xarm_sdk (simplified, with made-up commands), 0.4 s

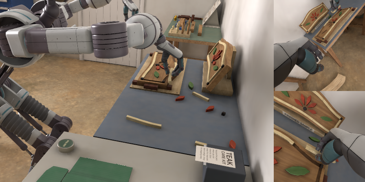R 757 64 84, -1 6 -100, 100 -9 -2, 10, tips 22 44 153, 33 74 155, 9 74 154. L 453 682 174, 0 0 -100, -86 51 0, 19, tips 21 -38 154, 34 -77 155, 9 -77 155. Camera 721 -1272 609, -9 89 -44, 99 12 6
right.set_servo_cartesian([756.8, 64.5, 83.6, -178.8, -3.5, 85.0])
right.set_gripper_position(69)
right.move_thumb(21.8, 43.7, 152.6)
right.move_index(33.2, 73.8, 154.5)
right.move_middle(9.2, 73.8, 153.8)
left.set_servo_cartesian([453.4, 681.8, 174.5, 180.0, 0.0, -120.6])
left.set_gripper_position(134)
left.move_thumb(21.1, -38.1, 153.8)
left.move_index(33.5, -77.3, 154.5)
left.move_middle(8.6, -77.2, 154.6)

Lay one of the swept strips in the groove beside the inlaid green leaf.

right.set_servo_cartesian([750.0, 119.7, 76.0, -179.4, -3.3, 69.8])
right.set_gripper_position(0)
right.move_thumb(22.7, 48.6, 151.4)
right.move_index(32.8, 71.3, 153.8)
right.move_middle(9.0, 71.5, 152.9)
left.set_servo_cartesian([453.8, 681.4, 175.3, 180.1, 0.0, -120.6])
left.set_gripper_position(136)
left.move_thumb(21.1, -38.2, 153.8)
left.move_index(33.6, -77.1, 154.9)
